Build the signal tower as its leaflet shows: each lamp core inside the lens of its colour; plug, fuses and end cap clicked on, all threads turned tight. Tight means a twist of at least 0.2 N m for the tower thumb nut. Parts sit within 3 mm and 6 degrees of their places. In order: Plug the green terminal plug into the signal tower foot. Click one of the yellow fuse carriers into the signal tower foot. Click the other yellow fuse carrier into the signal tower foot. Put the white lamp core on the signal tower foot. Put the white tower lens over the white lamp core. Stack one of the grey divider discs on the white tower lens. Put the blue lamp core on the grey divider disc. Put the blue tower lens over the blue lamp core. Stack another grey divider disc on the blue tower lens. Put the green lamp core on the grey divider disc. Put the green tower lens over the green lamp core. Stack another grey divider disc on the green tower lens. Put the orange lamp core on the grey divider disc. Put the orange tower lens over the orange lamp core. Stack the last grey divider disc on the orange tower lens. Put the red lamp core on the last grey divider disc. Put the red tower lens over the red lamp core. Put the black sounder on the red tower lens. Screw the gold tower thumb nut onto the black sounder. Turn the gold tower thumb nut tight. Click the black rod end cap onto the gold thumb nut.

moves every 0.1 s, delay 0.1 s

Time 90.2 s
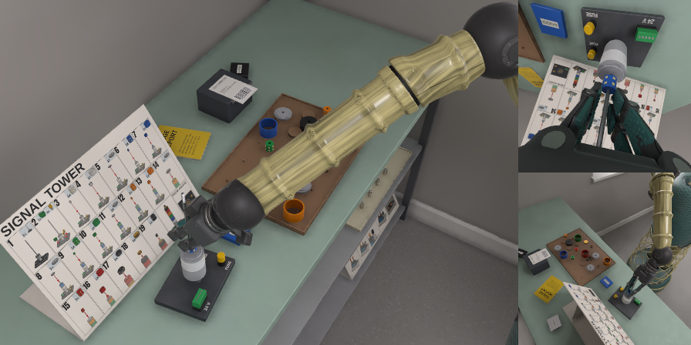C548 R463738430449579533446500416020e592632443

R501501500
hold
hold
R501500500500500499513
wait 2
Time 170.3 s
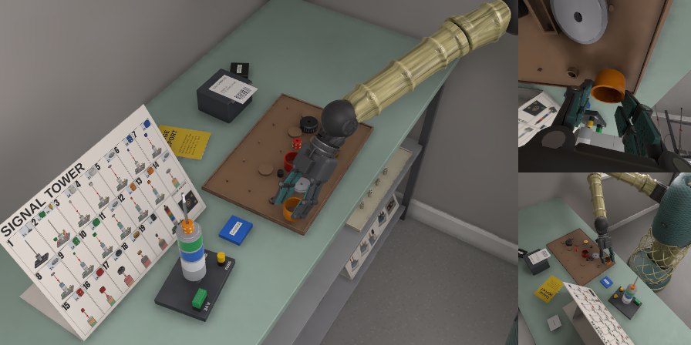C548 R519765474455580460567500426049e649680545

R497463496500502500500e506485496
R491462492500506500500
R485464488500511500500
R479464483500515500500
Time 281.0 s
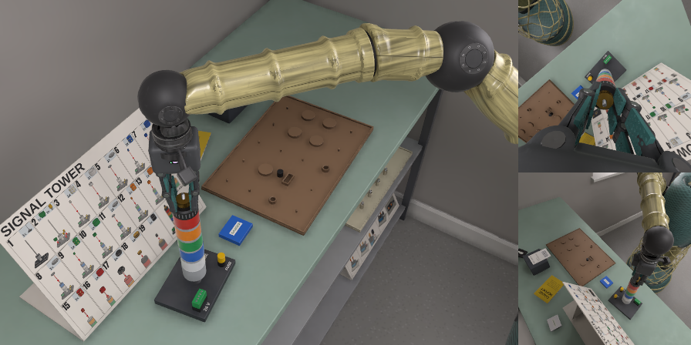C548 R465704428501600501400501492025e582647454

hold
hold
hold
hold
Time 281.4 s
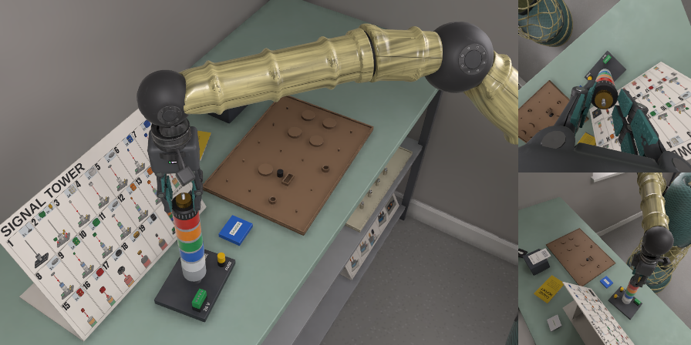C548 R465704428501600501400501493040e582647454

R500491500
R500481500
R500473502
R499473506500499500500
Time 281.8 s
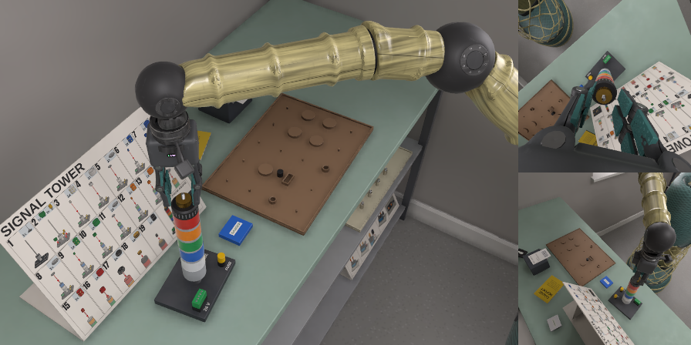C548 R465697429501600501400501493040e582646452

R497481517500496500500
R497493526500493500497
R501506530500492501500
R508515530500491501500e511497530
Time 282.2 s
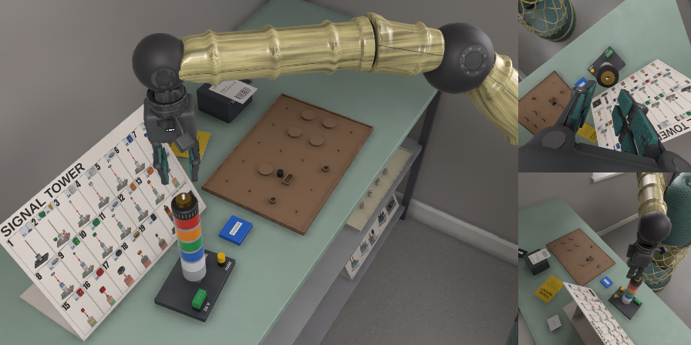C548 R464694438500600501401501485037e583647456

R516522531500490500500e517494537
R521527533500489500500e521493540
R523529534500488500500e522494540
R524529534500488500497e522497539
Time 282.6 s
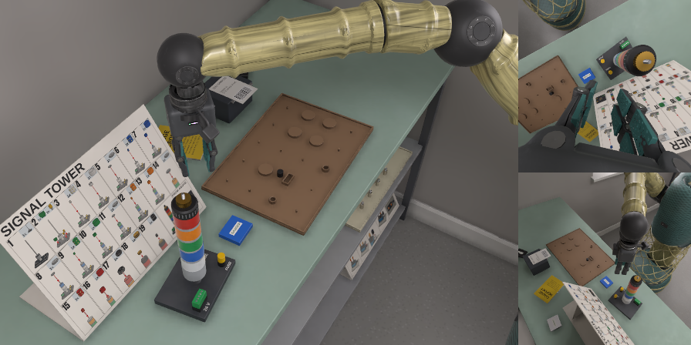C548 R473705453500600501405500468037e591644472

R523530534500488500500e521500538
R523530534500488500496e520503537
R523530534500488500500e520505535
R523530534500488500500e520507534
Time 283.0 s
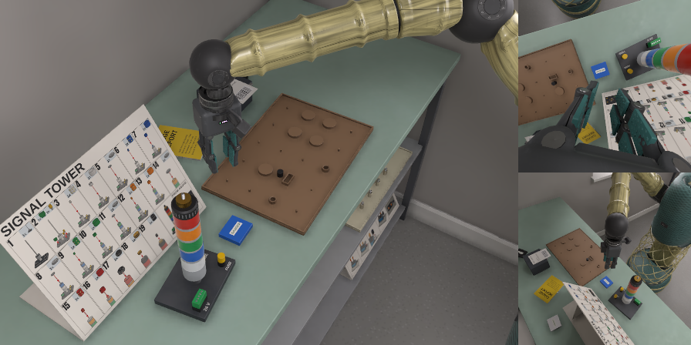C548 R483719468499600501413500451033e600645489

R523530534500488500500e519508533
R523530534500488500500e519509533
R523530534500488499500e519511532
R523530534500488499497e519513530
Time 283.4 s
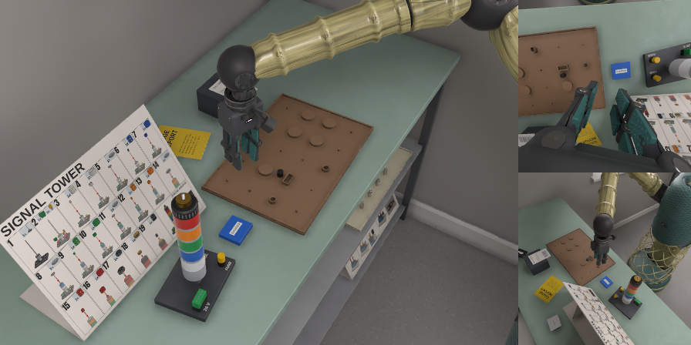C548 R493732483500600501423500436033e609649503

R523530534500489500500e520514530
R523530534500488500497
R523529535500488500500
R522530533500489500500
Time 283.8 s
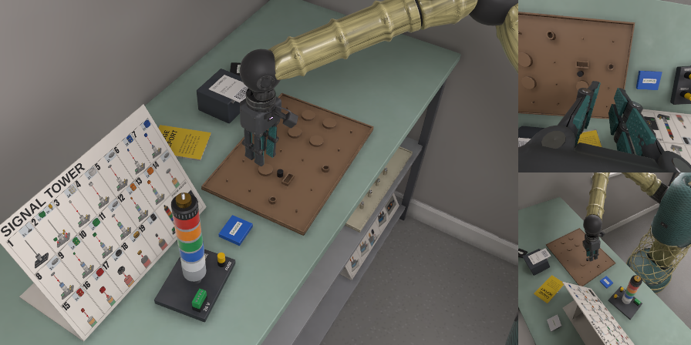C548 R503746498499600500436500423028e618655516

R519530528500490500500e515517523
R515529522500492500500e511518520
R509526514500495499500
R504520506
